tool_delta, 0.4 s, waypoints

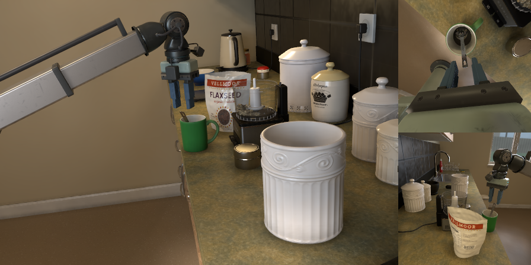R -69 279 1093, 1 100 2, 87 0 -50, 34. Camera 433, -3 32 95, 100 9 0

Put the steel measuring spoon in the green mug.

R464501435494553516536
